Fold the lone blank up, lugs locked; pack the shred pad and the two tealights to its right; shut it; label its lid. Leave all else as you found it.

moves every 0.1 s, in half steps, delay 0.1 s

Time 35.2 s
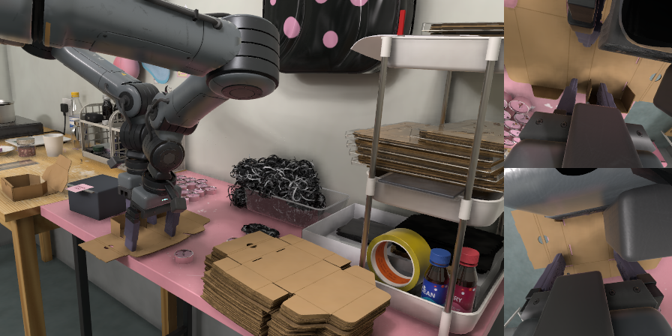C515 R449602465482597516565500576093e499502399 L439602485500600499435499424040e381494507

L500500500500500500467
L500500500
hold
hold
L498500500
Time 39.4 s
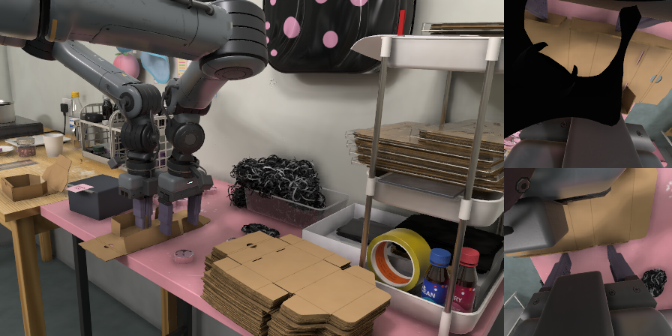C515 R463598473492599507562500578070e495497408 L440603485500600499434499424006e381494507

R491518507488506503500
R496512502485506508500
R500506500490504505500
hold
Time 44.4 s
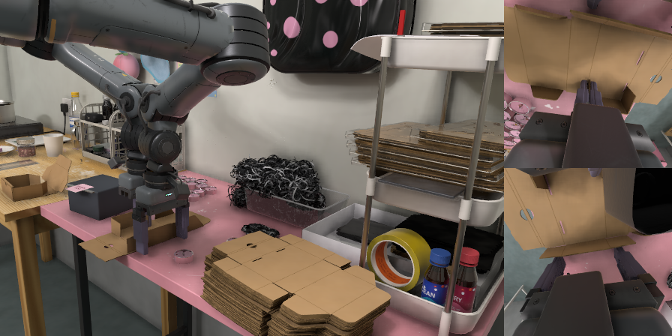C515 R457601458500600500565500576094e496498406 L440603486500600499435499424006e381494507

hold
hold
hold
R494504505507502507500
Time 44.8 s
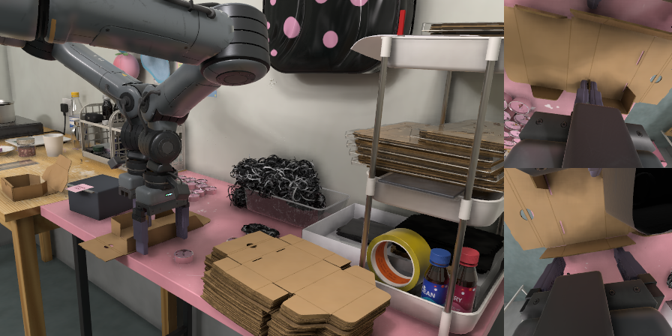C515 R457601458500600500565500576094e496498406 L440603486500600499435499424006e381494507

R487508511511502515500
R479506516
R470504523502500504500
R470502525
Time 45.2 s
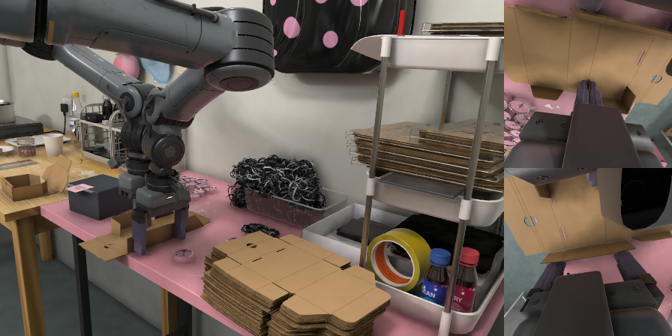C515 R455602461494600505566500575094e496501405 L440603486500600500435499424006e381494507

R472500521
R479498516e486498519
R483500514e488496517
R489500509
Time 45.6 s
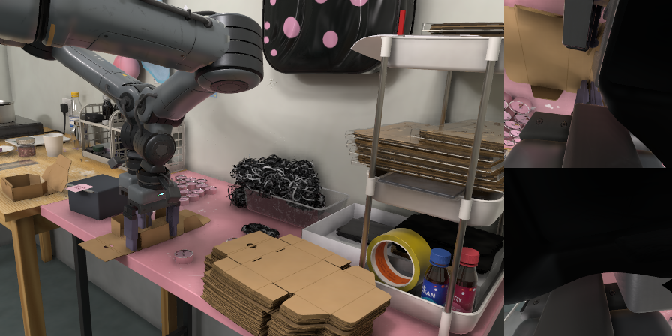C515 R450602465493600506566500575094e493501408 L440603486500600500435499424006e381494507

hold
hold
R502500498500500500460
R500500498500500500490
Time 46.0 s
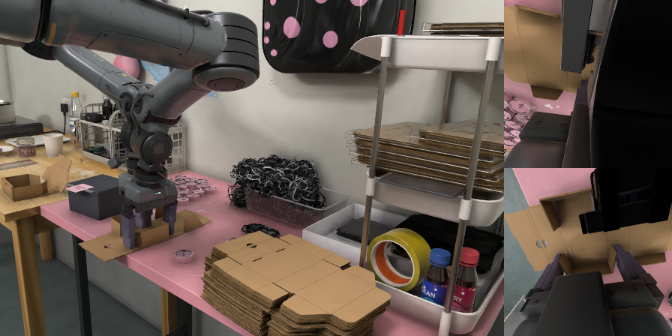C515 R448602467494600506566500575094e492501410 L440603486500600500435499424006e381494507

R500500498500500500490
R500502498500500500490
R502502500500500500490
R500500500500500500490
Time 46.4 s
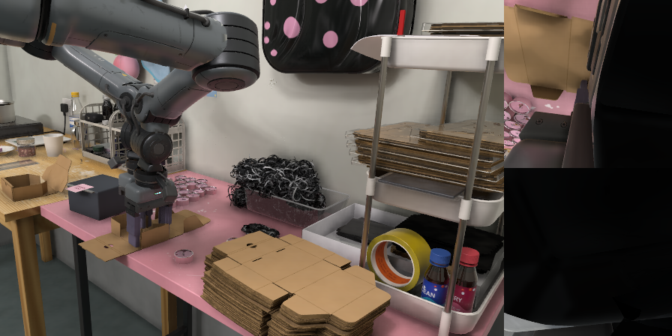C515 R448602466494600506566500575062e492501409 L440603486500600499435499424006e381494507

R500500498500500500460
R500500498500500500460
R500500498500500500460
R500500500500500500474
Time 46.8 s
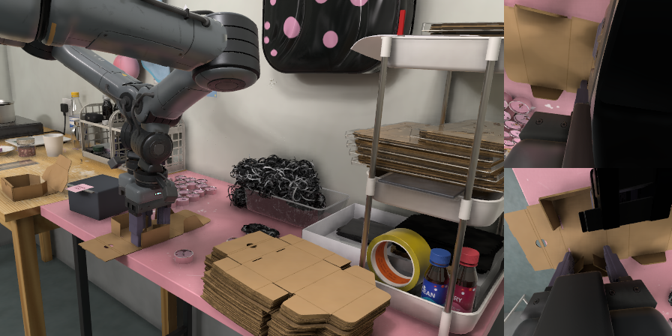C515 R448602466494600506566500575043e493501409 L440603486500600500435499424006e381494507

hold
hold
hold
R502500496
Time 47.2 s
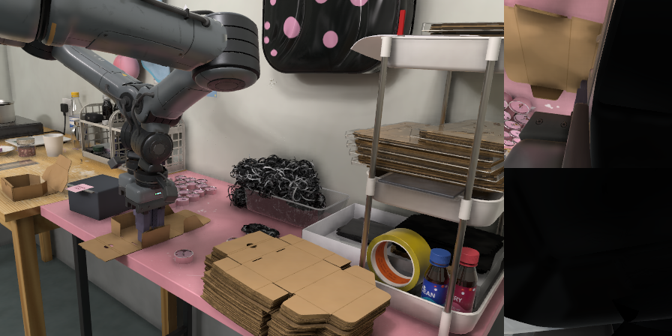C515 R448602466494600506566500575025e493501409 L440603486500600500435499424006e381494507

R503500494
hold
hold
hold
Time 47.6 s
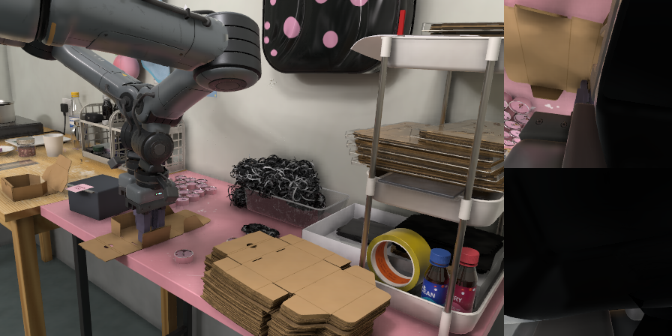C515 R449602466494600506566500575024e493501409 L440603486500600500435499424006e381494507

hold
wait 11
R500500500500500500540
R500500500500500500540
R500500498500500500540
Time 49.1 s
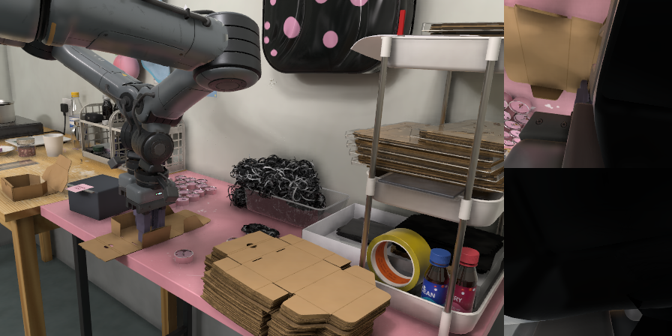C515 R449602466494600506566500575025e493501409 L440603486500600500435499424006e381494507

R500502498500500500540
R500502498500500500540
R500500500500500500534
hold
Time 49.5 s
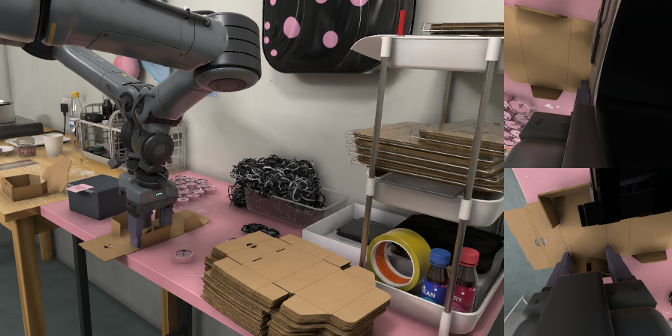C515 R449602466494600506566500575080e493501409 L440603486500600500435499424006e381494507

hold
R504500496
R520494480496500496500
R537484466493500493500
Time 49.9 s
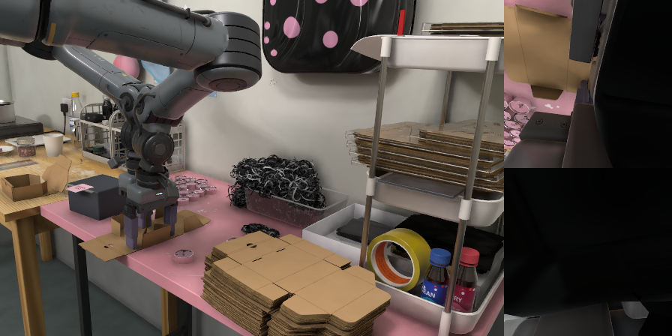C515 R451601464495600505566500575088e494500408 L440603486500600500435499424006e381494507

R543476462493500491500
R539476464493500493500
R522484478496500496500
R507494491
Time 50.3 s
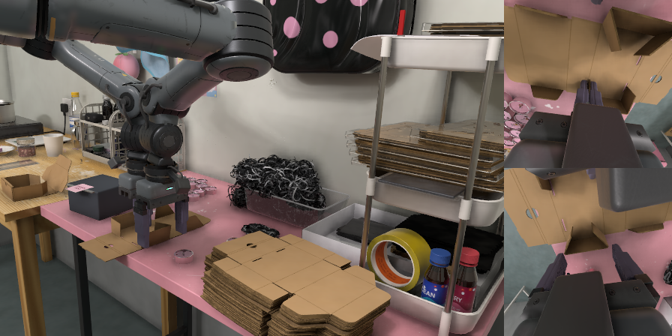C515 R458597458500600501566500575088e497496404 L440603486500600500435499424006e381494507

hold
R500500500498500498464
hold
R500502498500500500500
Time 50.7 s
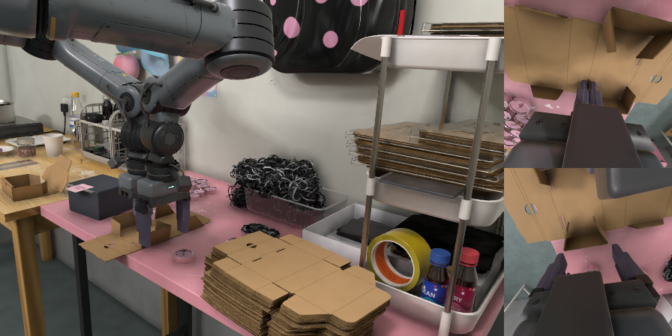C515 R458596458500600500566500575088e497496404 L440603486500600500435499424006e381494507

R500502498
hold
hold
hold
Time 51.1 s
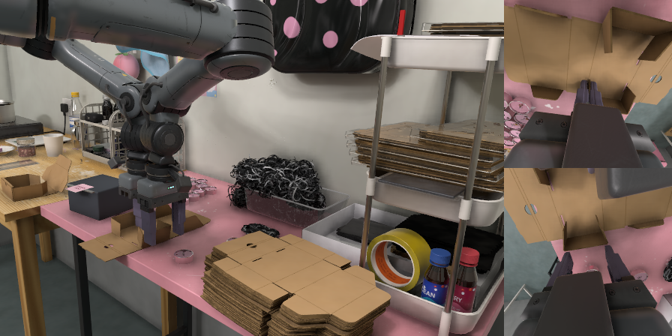C515 R458597458500600500566500575052e497496404 L440603486500600500435499424006e381494507

hold
R498500500
R489498507
R481498514e486496521
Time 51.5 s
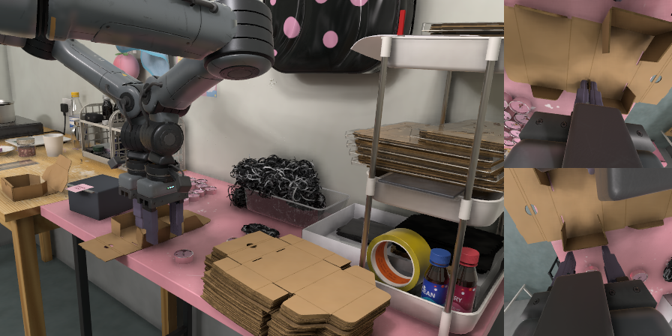C515 R458597458500600500566500575052e497496404 L440603486500600500435499424006e381494507

R485500511
hold
hold
hold
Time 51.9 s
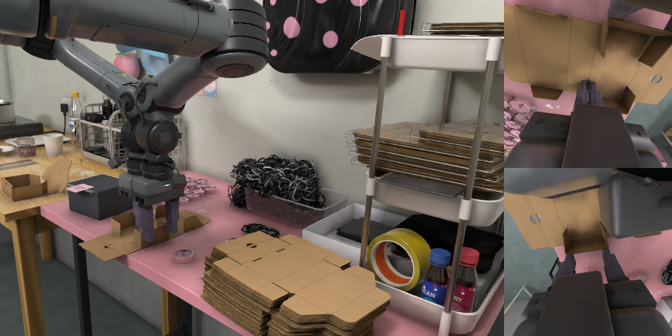C515 R456596460500600500566500575052e495496407 L440603486500600500435499424006e381494507

hold
hold
hold
R500500498
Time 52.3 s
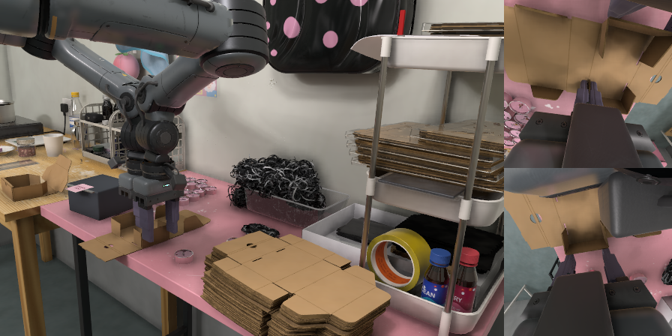C515 R456596460500600500566500575052e495496407 L440603486500600500435499424006e381494507

hold
hold
hold
hold
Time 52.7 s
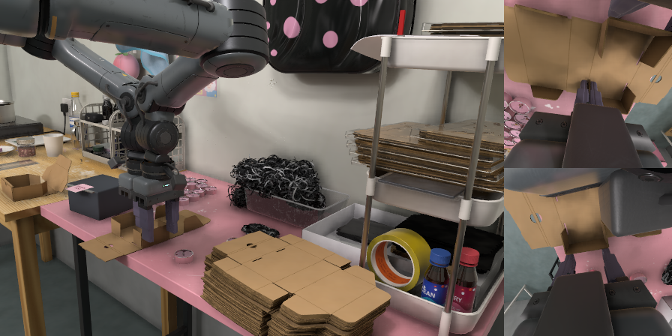C515 R456596460500600500566500575052e495496407 L440603486500600500435499424006e381494507

hold
hold
hold
hold
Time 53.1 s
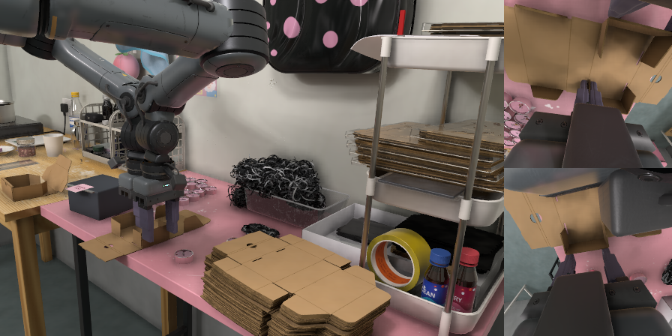C515 R456596460500600500566500575052e495496407 L440603486500600500435499424006e381494507

hold
R488478479500500500478
R474458462502502502500
R448466463505502506500
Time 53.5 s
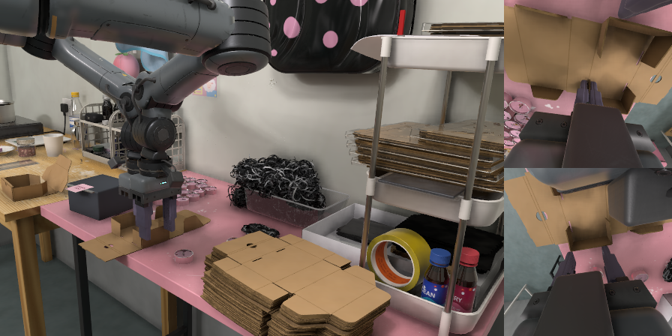C515 R454593457500600500566500575052e496495406 L440603486500600500435499424006e381494507

R425486471505500508500
R411498476507498509500
R412500478507500509500e487516515
R411500476507500509500e484516520
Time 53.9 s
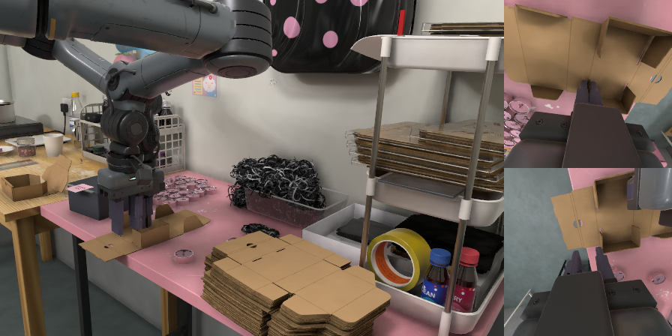C515 R435590450494600506566500575030e496496406 L440603486500600500435499424006e381494507

R412498478509500509500e482520520
R412498478509500509500e478526522
R418502480507500509500e476522524
R449522487e483528514 L496510498496500504500
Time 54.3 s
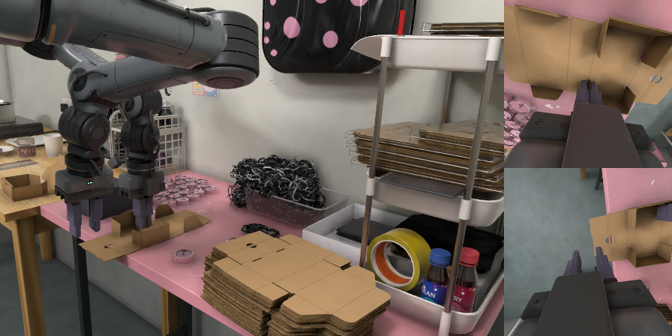C515 R418590446488599512566499575030e492500410 L440603486500600500435499424006e381494507

R483540496e492530501 L496510498491500509500
R500550500500500502500 L496508498487500511500
R502546502 L496508498489502511500
R502528500 L496508498493502509500
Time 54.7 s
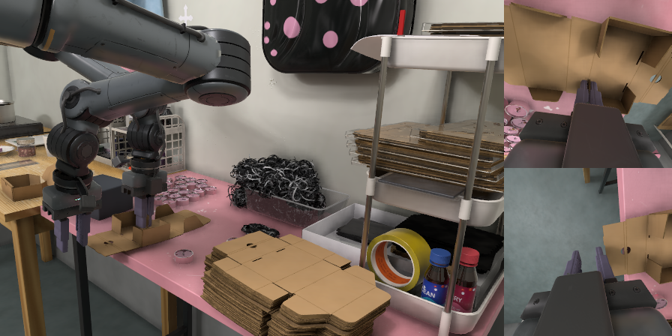C515 R415599446486598512566500575030e489508410 L440603486493599492435489425006e383495506

hold
hold
hold
R507500509
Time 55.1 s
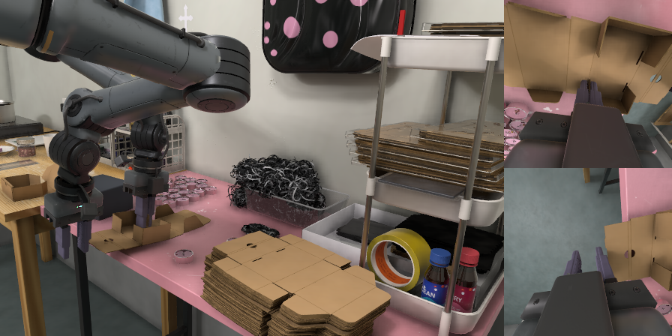C515 R415600445486598513566500575030e489509410 L440603486492599490435488425006e383495505

R514498519
R514486519
R513472515 L496510498502500500500
R518464520502500498500 L496510496509498493500
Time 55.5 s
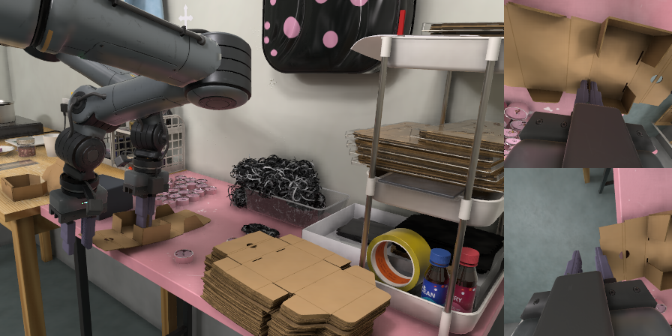C515 R416598448485598512566501575028e490507410 L440603486493599491434489425006e383495505

R522462524 L496512496517498488500
R520466520 L496512496511498491500
R522470516
R528474515e513470493 L496510496500500500500
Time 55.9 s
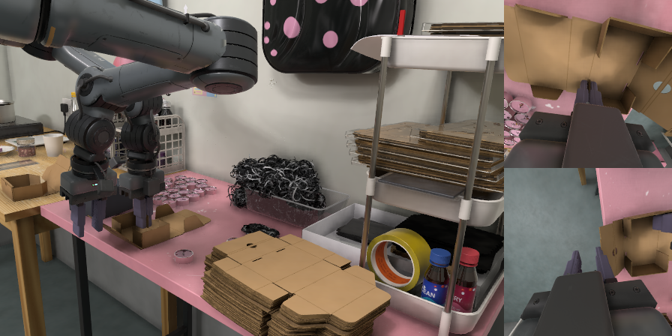C515 R421591452486598513566500575030e492502410 L440603486500600500435500424006e381495507

R534478517500500500505
R536486517
R536494515500500500510
R535498513
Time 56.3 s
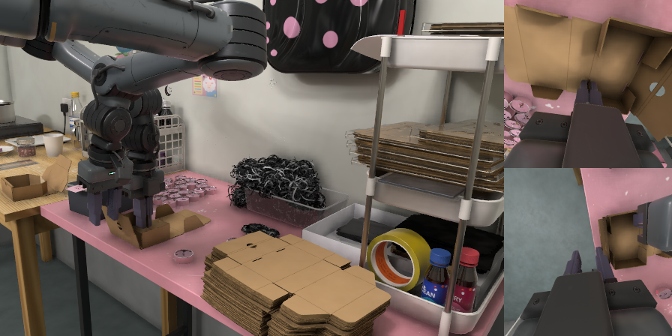C515 R428587456486598513566500575030e495497407 L440603486500600500435500424006e381495507

R533502511
R529504511
R527508513
R524514518
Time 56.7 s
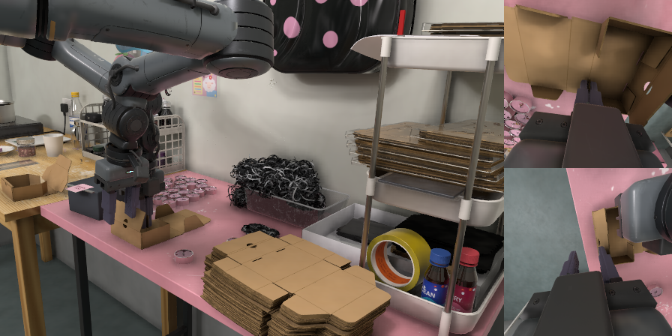C515 R436587459486598513566500575040e497496404 L440603486500600500435500424006e381495507

R520516518
R513518515
R511520511500500500490
R509524509
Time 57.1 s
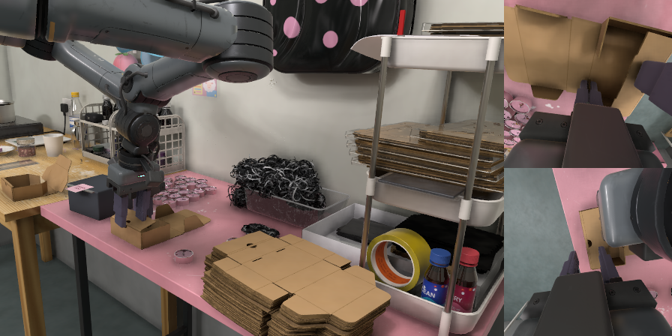C515 R440591463486598512566500575040e497498404 L440603486500600500435500424006e381495507

R505526508
R502532504
R500532500
R498520498
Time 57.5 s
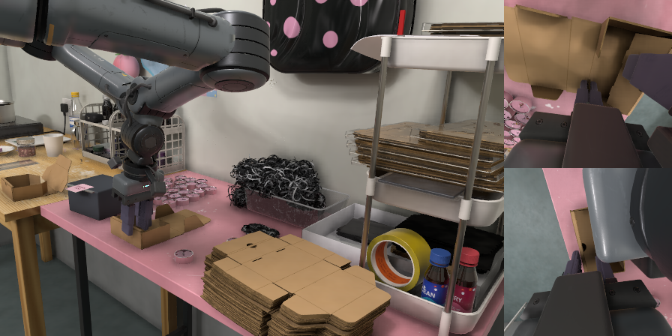C515 R441597464486598512566500575030e496501404 L440603486500600500435500424006e381495507

hold
hold
hold
R497500494498500498490
R495500488498500496490 L496510496500500502512
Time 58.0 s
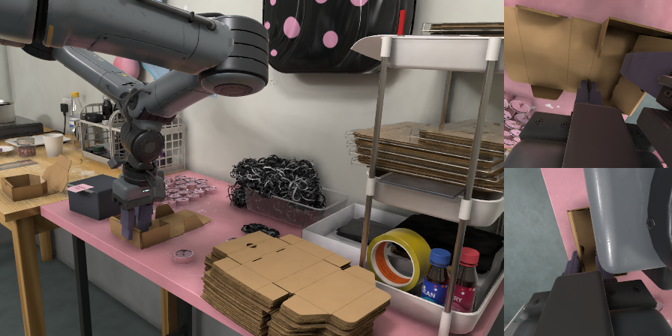C515 R441598464486598512566500575030e496502404 L440603486500600500435500424006e381495507

R493500491496500496490 L496504496
R495500492495500494500 L496494496
R496500498495500494500e492488517 L498466498
R498500500498500496493 L502440500498502498495
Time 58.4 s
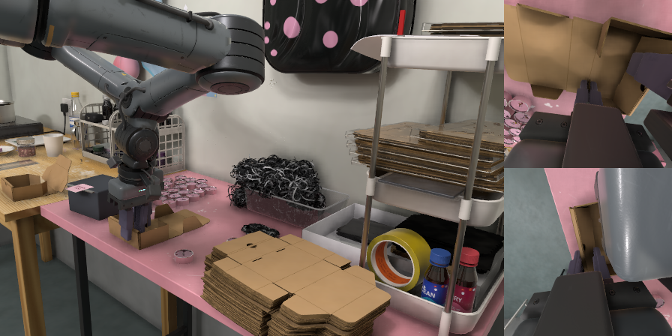C515 R440598462490599510566500575020e494502406 L439601485499600500435500424009e381494507

R500500502 L498440498491502491500
R500502500500500498500 L489456495484502483500
R498502498498500496500 L483472492480500476500
L481482486475500472500e409508541
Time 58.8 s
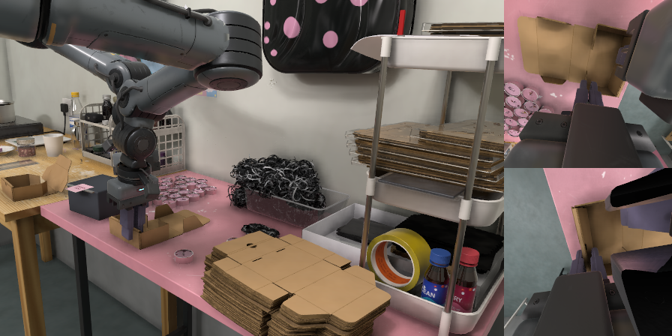C515 R440598462492599509566499575015e493500408 L438590485509599492434500425000e373489513

R498500500500500498500 L475490474475500474500e407514533
R500502498500500496500 L472496462477500474500e414522524
L467506451482500480500
R500500500498500498500 L467516449489500487500
